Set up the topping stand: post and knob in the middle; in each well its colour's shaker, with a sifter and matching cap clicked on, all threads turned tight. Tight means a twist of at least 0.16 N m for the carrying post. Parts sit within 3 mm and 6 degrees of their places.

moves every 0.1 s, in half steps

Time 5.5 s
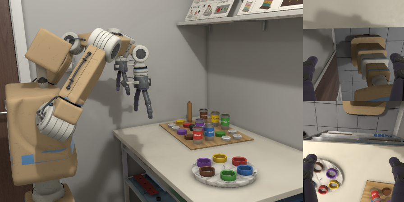C512 R490577569500600500458500591126t500426646i500574647e461507518 L463567644500600500542500409126t500575646i500426647e408507633

R498498498 L496498498
R498494498 L496496498
R496486498e505496507 L496488498e496486498
R496476498e509488507 L496476498e490472499
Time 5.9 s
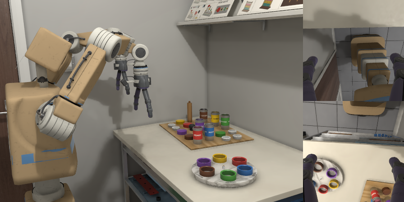C512 R490575569500600500458500591126t500426646i500574647e461507518 L463566644500600500542500409126t500575646i500426647e407506633

R496466498e509476507 L496464500e492462499
R498460498e505470509 L498458500e495458495
R498450500e501466512 L498448498e499458490
R498444500e496462516 L496444498e509464489
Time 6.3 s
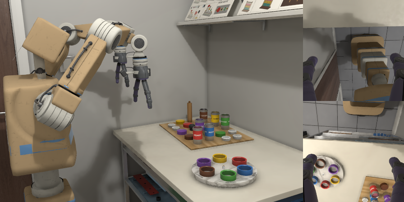C512 R489566569500600500458500591126t500426646i500574647e462500519 L463556644500600500542500409126t500575646i500426647e405496632

R496448498e497462512 L498446498e513464494
R498452498e499462510 L498450498e511464495
R498454498e501464510 L498454498e508462497
R498454498e503464508 L498456500e506462497
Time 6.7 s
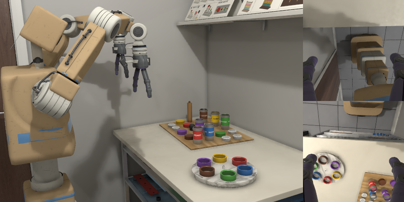C512 R490555569500600500458500591126t500426646i500574647e462491521 L463545644500600500542500409126t500575646i500426647e406487631

R496452498e501462508 L498452500e506462497
R496452500e499462508 L496452498e506462497
R496454498e499460506 L496454498e506462497
R496454498e497458506 L498452498e508462497
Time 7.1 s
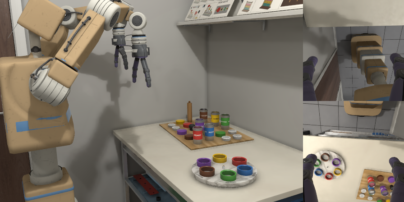C512 R489545569500600500458500591126t500426646i500574647e462481521 L463535644501600500542500409126t500575646i500426647e407478631

R498456498e499460506 L498454498e508462497
R498454498e499460506 L498454498e506462497
R498454498e500460504 L498454500e508462497
R496454498e500460504 L496454500e508462497
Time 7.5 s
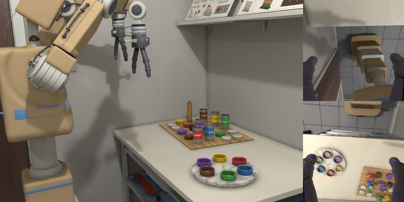C512 R490535569500600500458500591126t500426646i500574647e462472522 L463526644501600500542500409126t500575646i500426647e407468630

R496454498e499458506 L496454498e506462497
R496454498e500458504 L498454498e506462497
R496460498e504462502 L498460498e510464497
R498470498e510468499 L496470498e510470503
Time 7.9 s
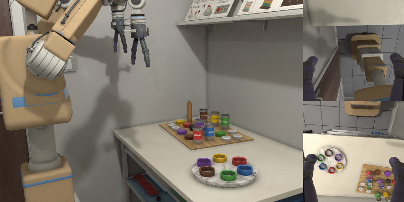C512 R489527569500600500458500591126t500426646i500574647e462462521 L463517644500600500542500409126t500575646i500426647e408459630

R498480498e506480501 L496480498e506482503
L496490500
hold
hold
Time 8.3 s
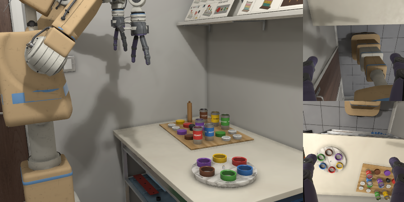C512 R490525570500600500458500591126t500426646i500574647e463459521 L463515644500600500542500409126t500575646i500426647e408456631

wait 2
B500500499
B500501494
B501503488
B501505481
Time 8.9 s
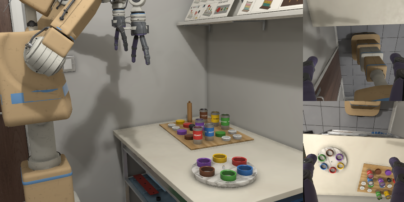C512 R490525568500600500460500591126t500426646i500574647e462459520 L465515643500600500540500408126t500575646i500426647e410456631

B502507473
B502508466
B503509460
L496498498 B503511454
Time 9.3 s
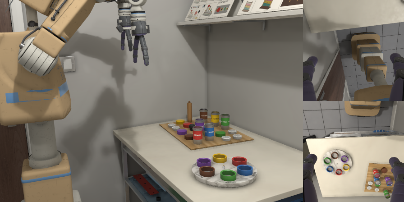C512 R490525562500600500469500595126t500426646i500574647e458459517 L473515638500600500531500405126t500575646i500426647e417456632

B503512449
B504513443
B505515438
B505516433
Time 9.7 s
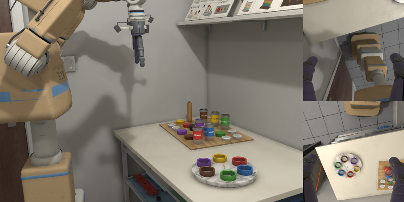C512 R489525550500600500486500599126t500426646i500574647e450459511 L485515629500600500514500401126t500575646i500426647e429456632

B505517429
B505518425
B505518422
B506518421
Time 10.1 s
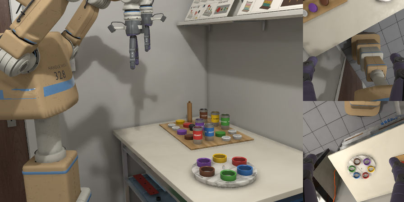C512 R485525536500600500508500600126t500426646i500574647e438459506 L499515613500600500492500400126t500575646i500426647e444456628

R496498498 B506519418
B506520416
B507520414
B507520415
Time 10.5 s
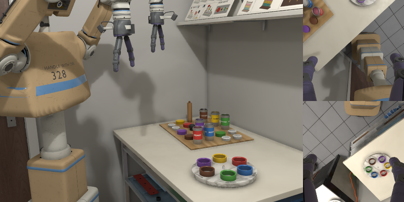C512 R477525521500600500533500594126t500426646i500574647e424459504 L509515592500600500467500406126t500575646i500426647e461456621

B506519417
B506519417
B506519421
B506519422
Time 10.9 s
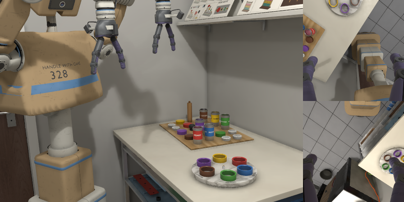C512 R465525508500600500555500583126t500426646i500574647e410459506 L514515570500600500445500417126t500575646i500426647e474456610

B505518425
B505517427
B505515434
B505515436
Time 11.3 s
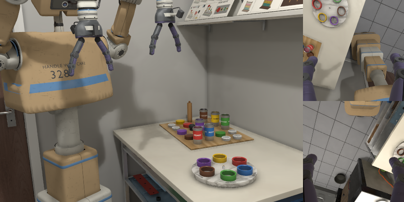C512 R453525501500600500572500569126t500426646i500574647e398459510 L514515550500600500428500431126t500575646i500426647e484456597

B504514441
B503512447
B503511452
B503510459
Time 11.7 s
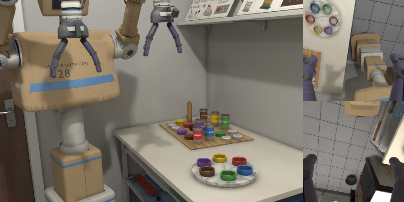C512 R442525497500600500582500557126t500426646i500574647e390459515 L511515535500600500417500444126t500575646i500426647e489456587

B502509464
B502507472
B502505479
B501503485
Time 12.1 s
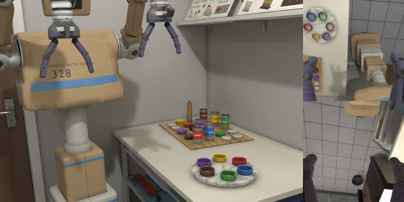C512 R437525495500600500587500549126t500426646i500574647e386459518 L509515527500600500413500451126t500575646i500426647e491456581

B500501493
hold
hold
hold
